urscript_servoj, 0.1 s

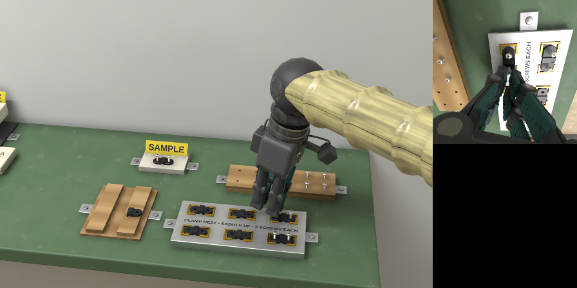R joints 105 31 70 85 -69 -72 -37, 850 -75 846, 0 17 -99, -100 7 1, 7. Torso joints 496. Camera -6 -358 1533, 77 34 -54, 41 -91 0
servoj([1.8383, 0.5349, 1.2183, 1.4834, -1.2102, -1.2509, -0.6443])
rq_move(239)
set_torso([0.496])

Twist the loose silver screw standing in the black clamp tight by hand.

servoj([1.8817, 0.5300, 1.1566, 1.5106, -1.2391, -1.1784, -0.2050])
rq_move(244)
set_torso([0.495])
